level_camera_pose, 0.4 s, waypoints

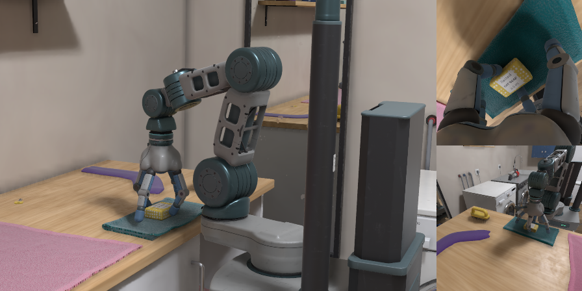R -133 482 1745, 0 100 0, 89 0 -45, 48, tips 0 -33 157, 97 0 156, 0 34 157, -97 0 156. Camera 515, 0 18 98, 100 -2 0
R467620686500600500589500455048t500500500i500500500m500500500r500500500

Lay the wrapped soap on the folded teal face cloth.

R467620686500600500589500455071t500487500i517500490m500511500r485500491
